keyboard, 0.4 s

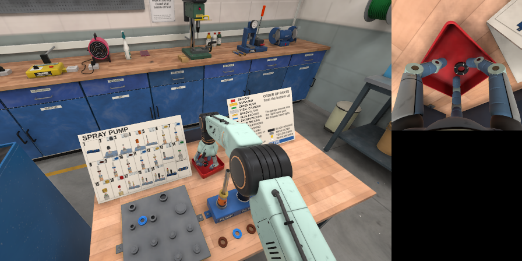R 54 658 568, -1 100 1, -64 -1 77, 43, tips 0 -30 146, 25 15 146, -26 14 146. Base. Camera 669, 0 62 78, 100 0 0

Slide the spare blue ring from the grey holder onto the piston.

> r2 z6 index 0 -1 0 middle 0 -1 -1
